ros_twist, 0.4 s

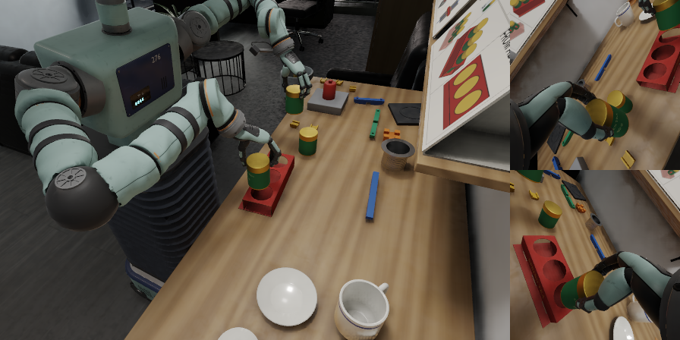R 439 -31 145, 1 -1 -100, 86 52 0, 48, tips 13 7 105, 18 67 105, 3 69 105. L 404 274 176, 1 1 -100, -96 29 0, 49, tips 13 -9 105, 18 -70 106, 3 -71 105. Base. Camera 713 -519 606, -38 65 -66, 88 46 -5

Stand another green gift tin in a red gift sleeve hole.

right_twist: {linear: {x: -0.005, y: 0.000, z: -0.052}, angular: {x: 0.00, y: 0.00, z: 0.00}}
right_gripper: {position: 0.033}
right_thumb: {thumb_x: 0.000, thumb_y: 0.000, thumb_z: 0.000}
right_index: {index_x: 0.000, index_y: 0.000, index_z: 0.000}
right_middle: {middle_x: 0.000, middle_y: 0.000, middle_z: 0.000}
left_twist: {linear: {x: 0.001, y: 0.001, z: 0.002}, angular: {x: -0.01, y: 0.01, z: 0.00}}
left_gripper: {position: 0.034}
left_thumb: {thumb_x: 0.000, thumb_y: 0.000, thumb_z: 0.000}
left_index: {index_x: 0.000, index_y: 0.000, index_z: 0.000}
left_middle: {middle_x: 0.000, middle_y: 0.000, middle_z: 0.000}
cmd_vel: {linear: {x: 0.000, y: 0.000}, angular: {z: 0.000}}
